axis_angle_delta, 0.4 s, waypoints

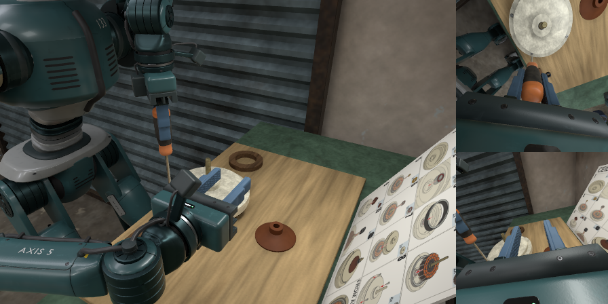R 541 -91 1022, -1 100 0, 100 1 0, 44. L 351 -25 1038, 1 0 -100, 77 -63 1, 29. Base. Camera 759 -464 1318, -44 75 -49, 86 51 0

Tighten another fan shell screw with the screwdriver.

right position: 0.0 0.0 0.0
left position: 0.0 0.1 -0.7; rotation: 0.00 0.00 -1.00 15.9; gripper: 0.0
base: 0.0 0.0 0.0
